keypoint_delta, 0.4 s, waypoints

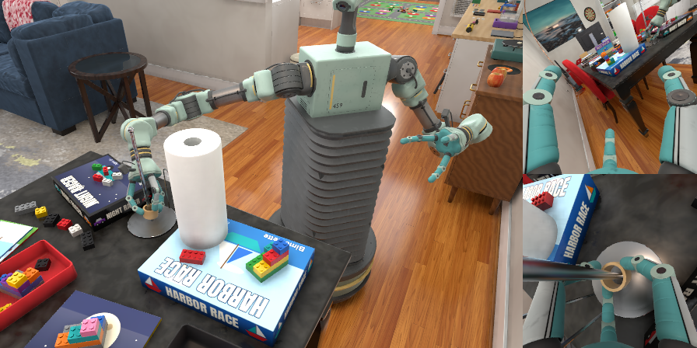R -324 693 811, 23 71 -67, -62 63 47, 36, tips 0 -23 144, 25 10 145, -26 11 146. L 491 572 920, -85 7 -53, -53 -4 85, 142, tips 0 82 147, 71 -41 147, -71 -41 147. Camera 749, 0 57 82, 100 0 0

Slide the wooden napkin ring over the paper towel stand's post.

R500521500491509508509490494t500500500i490498497m511499497 L500500500500500500500500500
